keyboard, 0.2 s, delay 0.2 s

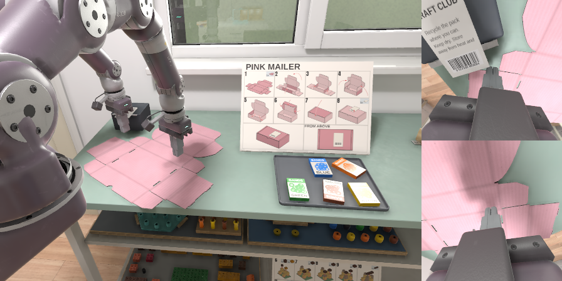R -123 476 717, -1 100 4, 79 3 -61, 0. L -338 476 884, 3 100 3, 79 0 -61, 0. Base. Camera 524, -2 52 85, 100 4 0

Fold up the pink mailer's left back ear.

R> f10 w2 q1 x1 L> d1 f11 w2 x1
